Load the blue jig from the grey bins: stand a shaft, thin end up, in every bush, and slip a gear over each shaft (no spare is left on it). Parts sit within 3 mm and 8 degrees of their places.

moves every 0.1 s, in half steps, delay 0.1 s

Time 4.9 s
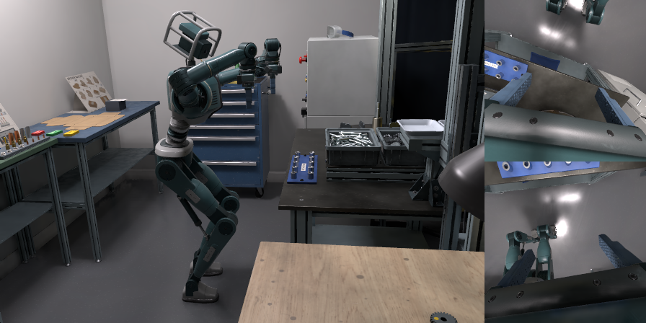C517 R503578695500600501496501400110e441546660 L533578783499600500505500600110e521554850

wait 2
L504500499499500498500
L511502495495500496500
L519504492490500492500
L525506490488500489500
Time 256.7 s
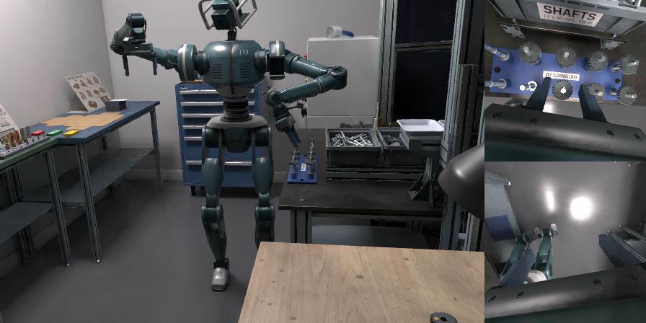C517 R390545724501600500400501507110e356514787 L553619696544589486471499404049e600555726

L582432478493476507500
L602454472491472508500
L614474469491470508500
L619484468490470507500
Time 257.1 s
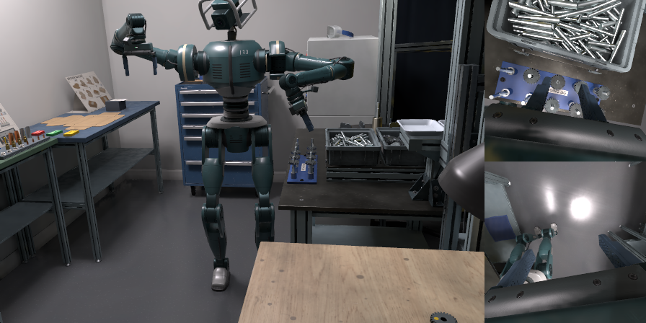C517 R390545724501600500400501507110e356514787 L569604692541590488487493401049e610547738

L620492470490472507500
L620496470490472507500
L620498467490470507500
L620500467490470507500
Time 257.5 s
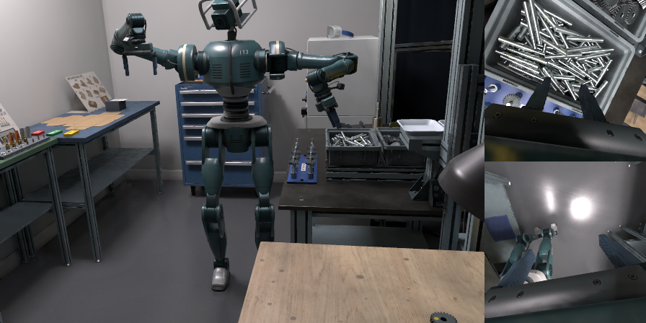C517 R390545724501600500400501507110e356514787 L595602685538592491509486401049e616544752

L620502467490470507500
L620504467492470506500e503492501
L619506468492470506500
L617504467492470506500
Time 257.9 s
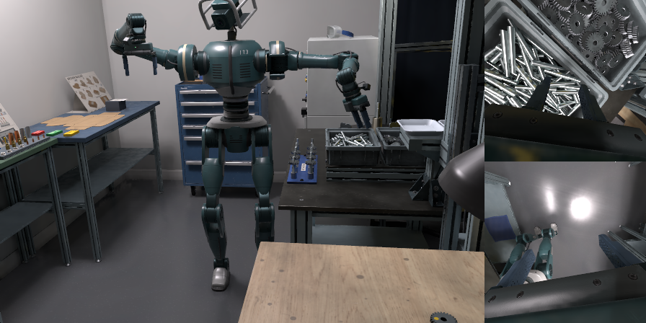C517 R390545724501600500400501507110e356514787 L624602677535594494534481408049e617542754

L619506468492470506500
L613506467492472506500
L593506473493476504500
L564504481496482501500
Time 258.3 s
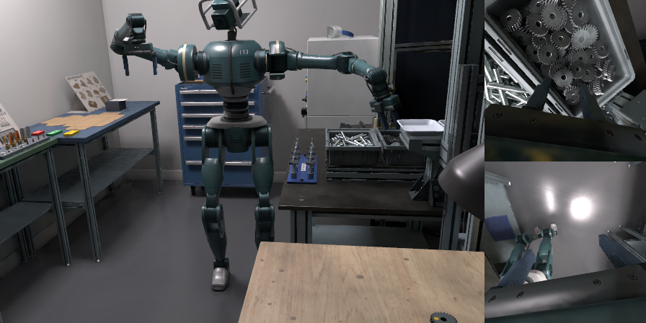C517 R390545724501600500400501507110e356514787 L649603671531595496554479419049e614544745

L534502486497490499500
L512500492
hold
hold
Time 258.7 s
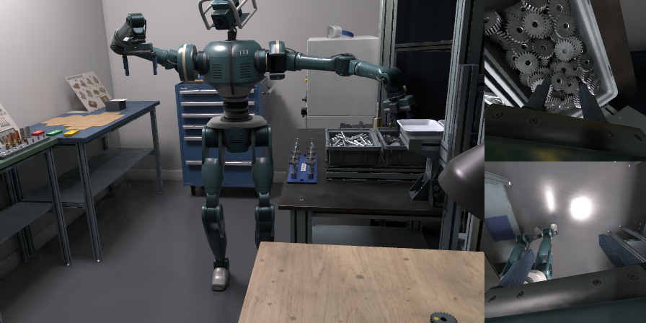C517 R390545724501600500400501507110e356514787 L655603669531595496560478423049e612545741

hold
hold
L501502502504516499500
L505502504512536499500
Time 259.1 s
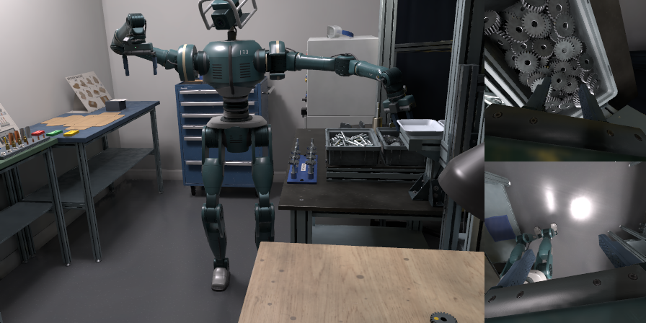C517 R390545724501600500400501507110e356514787 L655603669531595496560477423049e612545741

L507502507521562498500
L510502508525582498500
L512504511529596497500
L513506513531600496500
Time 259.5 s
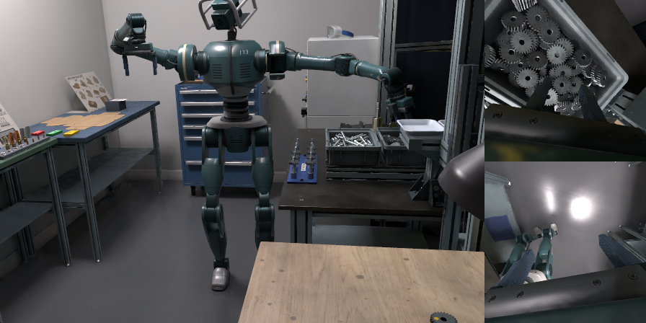C517 R390545724501600500400501507110e356514787 L657604670530595496514491401049e612545742

L512506511531602496500
L511504509529602497500
L512504511529604497500
L512506511529604497500
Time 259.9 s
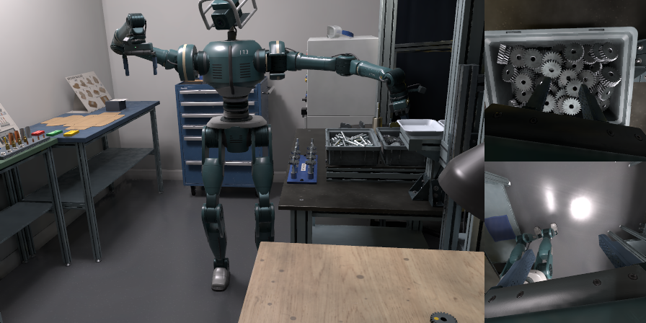C517 R390545724501600500400501507110e356514787 L659605672529596495450511414049e613545743

L512506511531602496500
L511506509531602496500
L511508509528604495500
L511508509527604497500
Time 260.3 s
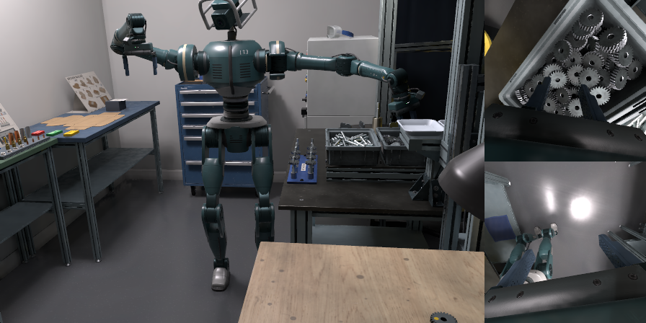C517 R390545724501600500400501507110e356514787 L662606675527596495405526485049e613545745

L512508511528604495500
L510508508528604495500e500494500
L510510508527602497500
L510510508524598496500
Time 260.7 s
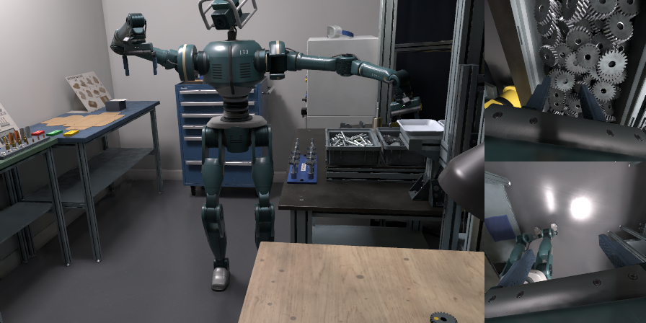C517 R390545724501600500400501507110e356514787 L665608677526596494424524560049e614545745

L509514506521584495500
L508514504517562496500
L507516503509536499500
L504518502504516499500
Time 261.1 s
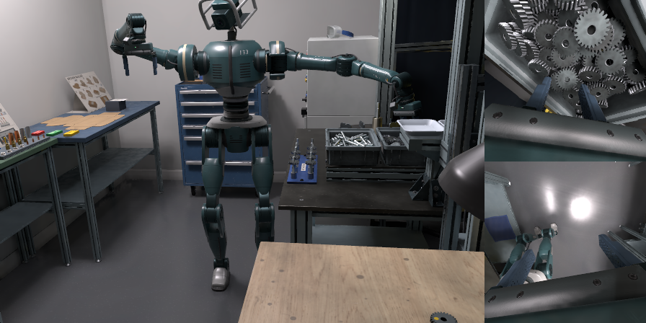C517 R390545724501600500400501507110e356514787 L667611678525597494467515593049e613546744

L502522499
L502526499
L502522496
L501516497
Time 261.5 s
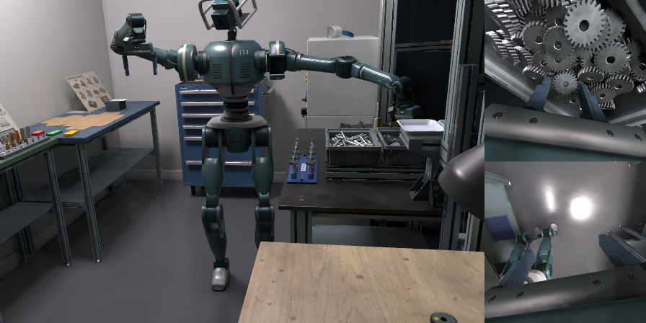C517 R390545724501600500400501507110e356514787 L667615678525597494471513595049e612548743

hold
L501502502500500500460
L503502501500500500460
L503502501500500500460
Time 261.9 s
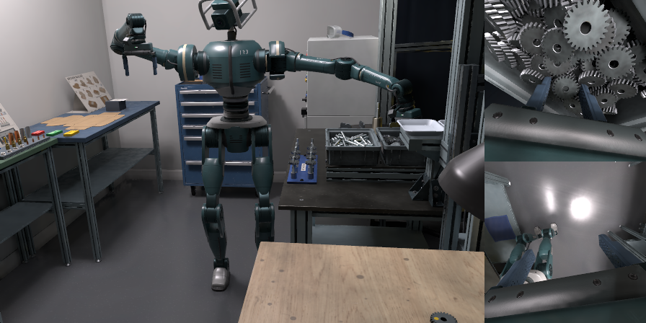C517 R390545724501600500400501507110e356514787 L667617678525597494471514595046e612549742

L500502500500500500490
L500500500500500500490
L498492501501500502490
L495478503501500504500
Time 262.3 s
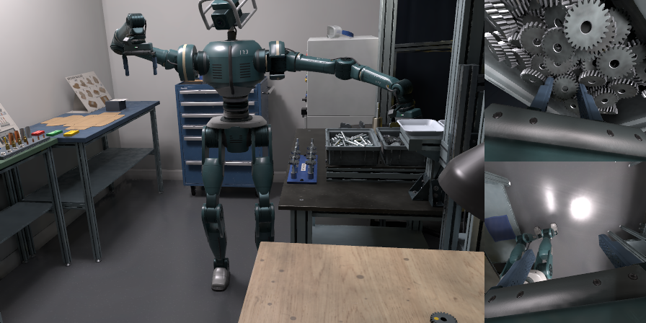C517 R390545724501600500400501507110e356514787 L667617678525597493471514595041e612549742

L484452506500500514500
L469428511499502527500
L447422521500502543500
L432428531501504552500
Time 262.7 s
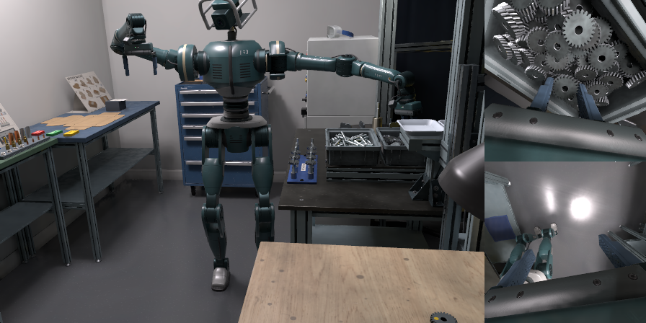C517 R390545724501600500400501507110e356514787 L664608679515599493470511595041e613545744

L435448529502504547500
L450470522501502533500
L470488513501502519500
hold
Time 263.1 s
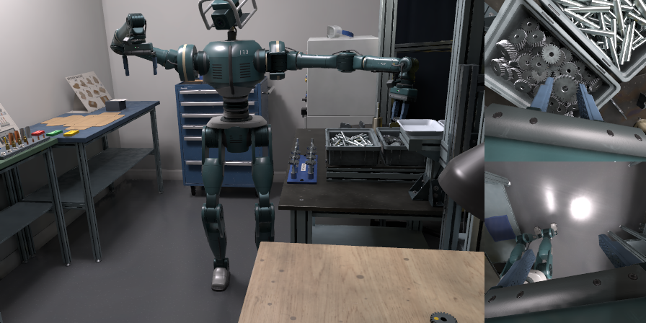C517 R390545724501600500400501507110e356514787 L651596684484598494470501595041e615542748

hold
L499500498
hold
hold
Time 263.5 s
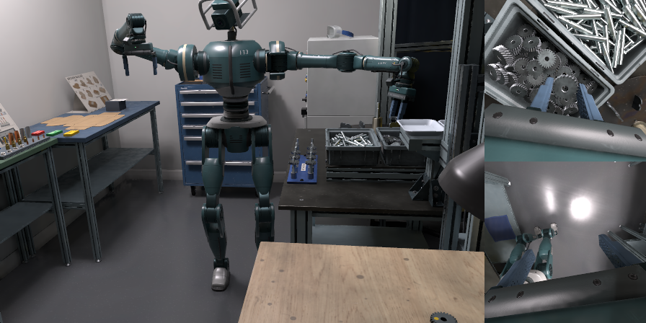C517 R390545724501600500400501507110e356514787 L650596685480598494471500596041e615542748

L484500508500506500500
L463500520500514500500
L435498536499524503500
L411498550499534506500
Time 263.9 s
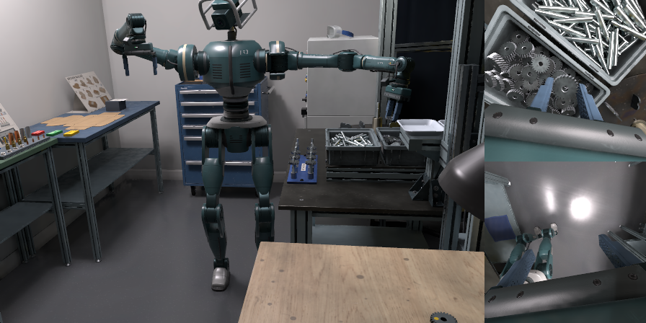C517 R390545724501600500400501507110e356514787 L642596689480598496480500598041e618541758

L395500559500540507500
L386502563500544507500
L384504564500544507500
L384508564500544510500
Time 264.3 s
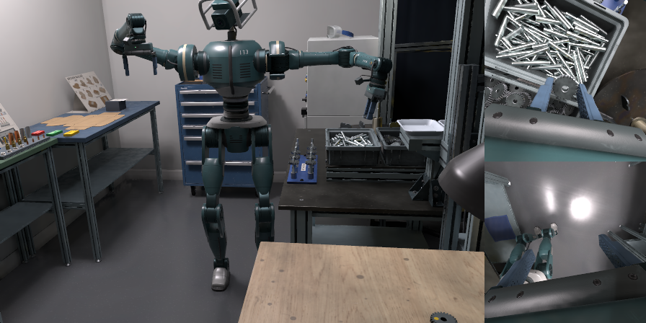C517 R390545724501600500400501507110e356514787 L619597702476597503511500599041e621538775

L386512563500544510500e502496547
L386516563500544510500
L387524562498546511500
L390534562499544513500
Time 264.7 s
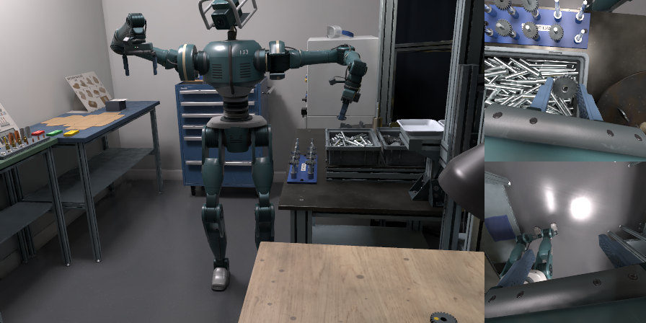C517 R390545724501600500400501507110e356514786 L595600716472595510542503591041e621537784

L398550557496540512500
L410564549498534511500
L433572536498524508500
L458572524498514504500
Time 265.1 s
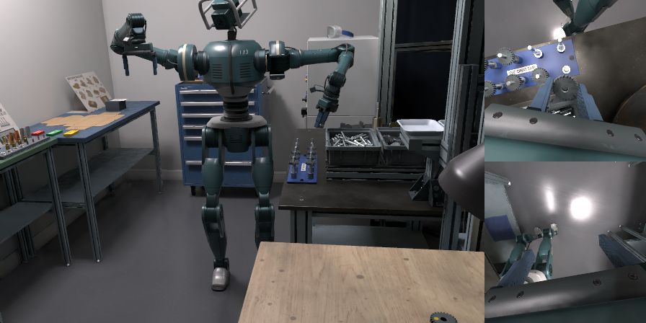C517 R390545724501600500400501507110e356514786 L577611725468593516561508579041e621536784

L479556512
L493534504498502501500
L500514500
L500504500
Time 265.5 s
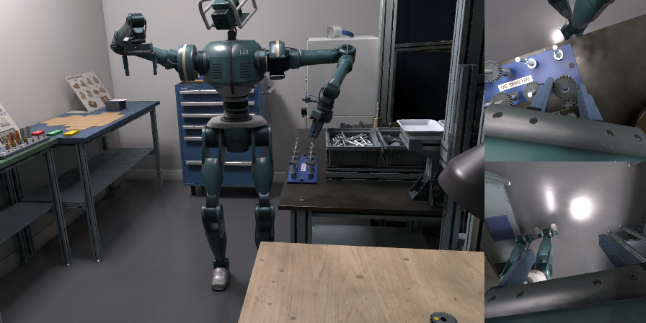C517 R390545724501600500400501507110e356514787 L573621728467593516565509576041e621537780

hold
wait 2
L500504500
L500508500501500497500
L500510500499502496500
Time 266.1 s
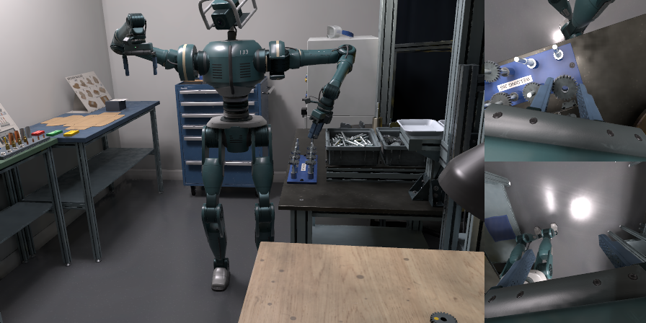C517 R390545724501600500400501507110e356514787 L573622728467593516565509576041e621537780

L498508501
L497506502
L495506503
L496506505499500498500
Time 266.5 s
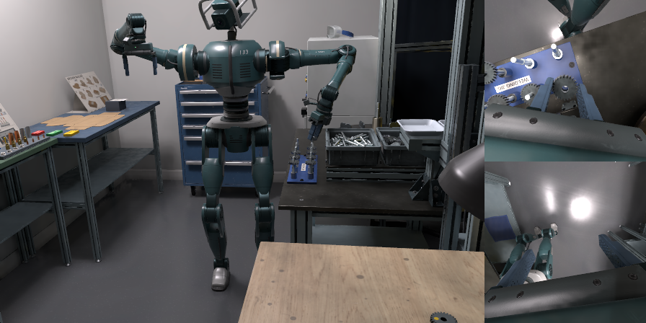C517 R390545724501600500400501507110e356514787 L573624728469594516565509575041e621538779

L498506504495500496500
L499508503492498491500
L502500499500500500500
hold
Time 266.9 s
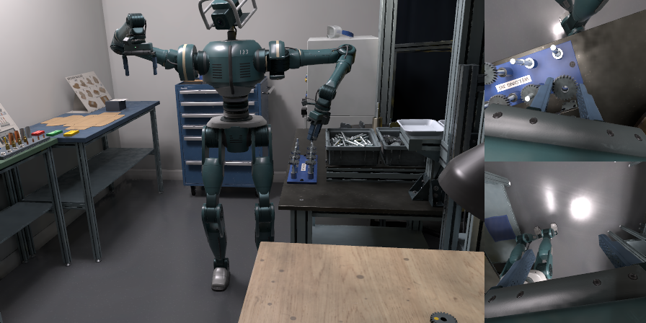C517 R390545724501600500400501507110e356514786 L572624729473595512565509575041e621537780

L501502497501500502500
hold
hold
hold
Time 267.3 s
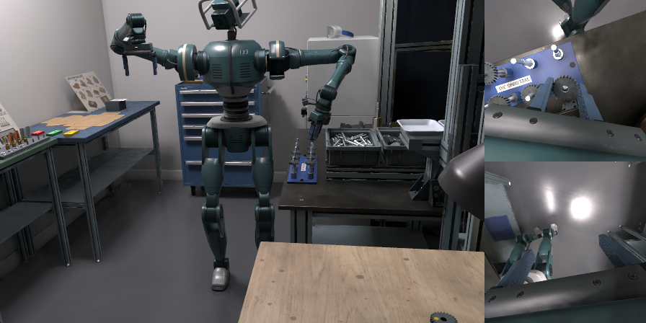C517 R390545724501600500400501507110e356514787 L572624728471595514565509575041e621537779

L503502501501500497500
L504498499510504493500
L503496498519506492500
L501496497514504495500
L498500501
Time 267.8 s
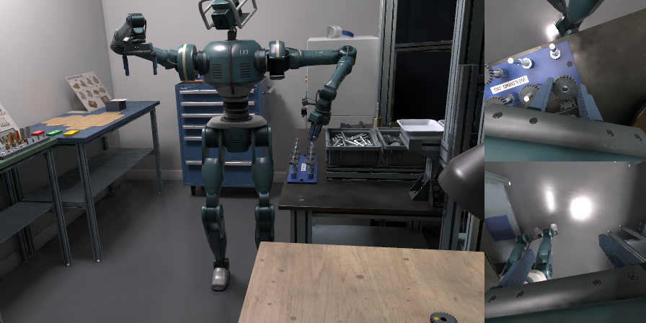C517 R390545724501600500400501507110e356514787 L573624728474594521567502574041e621539775

L498504504498500497500
L498504501494500492500
L500504500488500486500
L502508499483500482500
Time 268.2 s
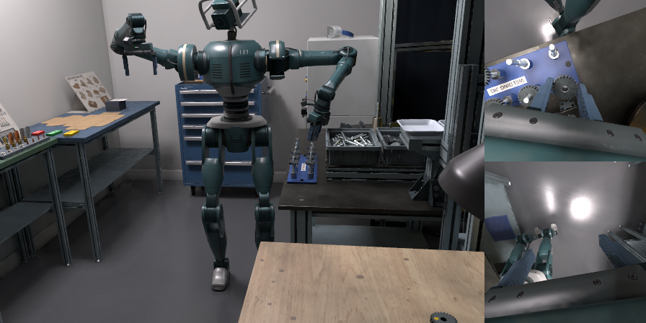C517 R390545724501600500400501507110e356514787 L573624728479596520568499574041e621539775

L500500500501500502500
hold
hold
hold
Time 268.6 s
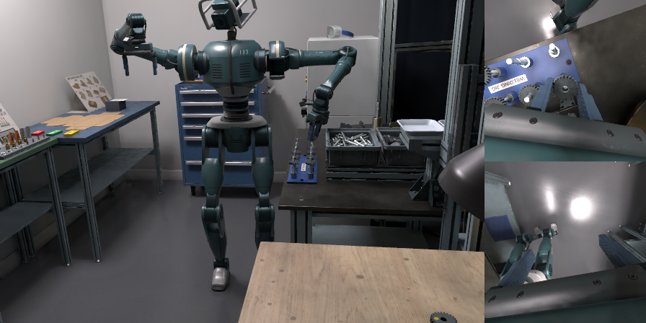C517 R390546724501600500400501507110e356514786 L573624728480596520568499574041e621539775

hold
hold
L500496500492500491500
L499494503483500482500
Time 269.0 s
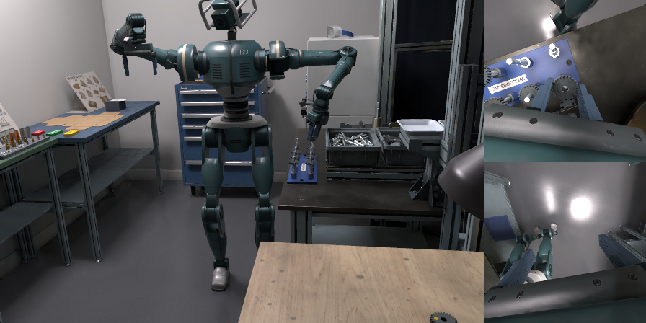C517 R390545724501600500400501507110e356514787 L573624728480596519568499574041e621539775

L499496503481500479500
L498498501482500481500
L499498498488500489500
hold
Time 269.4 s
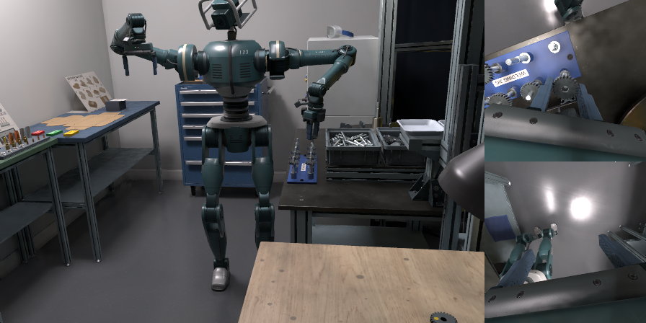C517 R390545724501600500400501507110e356514787 L572623728493600507568499574041e621538777

L500500500
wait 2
L501500502
L501502504
L501504504
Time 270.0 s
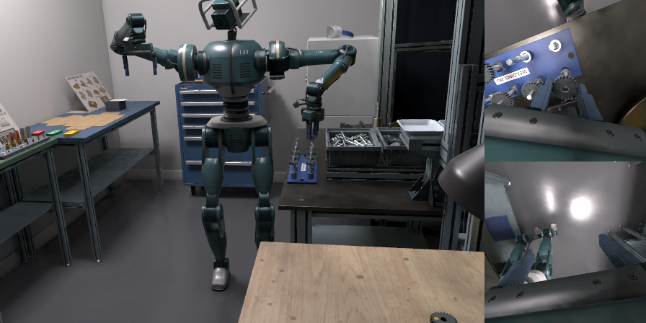C517 R390545724501600500400501507110e356514787 L573623729495600505568500574041e621537778

L501504502
L500506500
L500508500
L500508500
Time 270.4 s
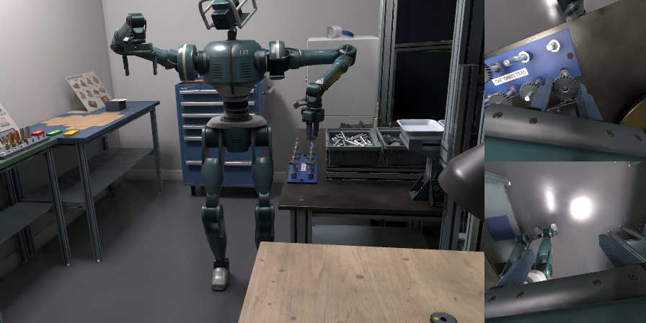C517 R390545724501600500400501507110e356514787 L573624729495600505568500574041e621538777

L500508500
L500510500
L500510500
L500510500
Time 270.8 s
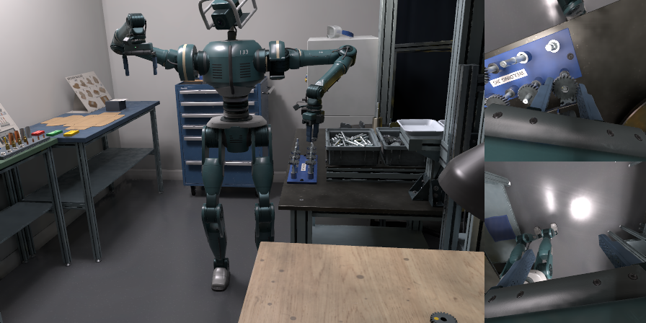C517 R390545724501600500400501507110e356514787 L573626729494600505568500574041e621538776

L500510500
L500510500
L500508500
L500508500
